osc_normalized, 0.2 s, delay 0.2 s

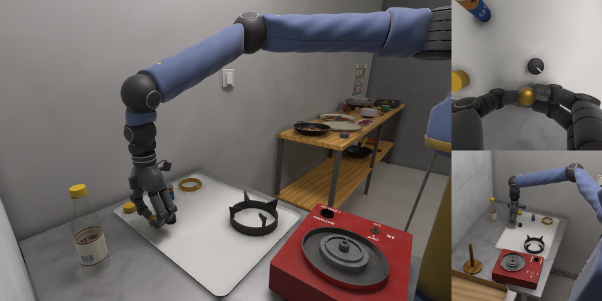R 893 -526 32, -1 1 -100, -37 93 1, 20, tips 0 -24 158, 15 19 160, -15 19 160. Base. Camera 1019 71 446, -50 -80 -33, -85 53 -1

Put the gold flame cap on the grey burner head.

[-0.151, 0.235, 0.070, -0.009, 0.006, -0.065, 0.94, 0.000, 0.000, 0.000, 0.000, 0.000, 0.000, 0.000, 0.000, 0.000, 0.000, 0.000, 0.000]
